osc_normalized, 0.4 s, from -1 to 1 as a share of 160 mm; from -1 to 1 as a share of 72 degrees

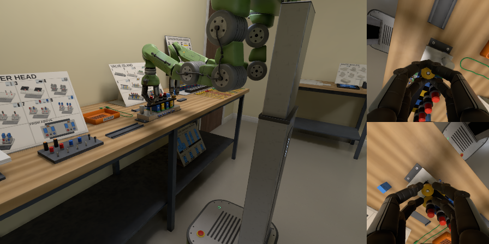R 515 -102 122, 0 1 -100, -70 72 0, 16, tips 18 -16 147, 18 16 147, -18 16 147, -18 -17 147. L 515 114 103, 0 -1 -100, 93 36 0, 0, tips 20 1 144, 18 -5 147, -18 -2 146, -18 6 146. Base. Camera -239 965 397, 50 -80 -34, -84 -55 4

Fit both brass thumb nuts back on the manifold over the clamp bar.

[-0.002, 0.004, -0.005, 0.000, -0.001, 0.701, 0.74, 0.000, 0.000, 0.000, 0.000, 0.000, 0.000, 0.000, 0.000, 0.000, 0.000, 0.000, 0.000, 0.000, 0.002, -0.001, -0.001, 0.000, -0.685, 0.99, 0.000, 0.000, 0.000, 0.000, 0.000, 0.000, 0.000, 0.000, 0.000, 0.000, 0.000, 0.000, 0.000, 0.000, 0.000]
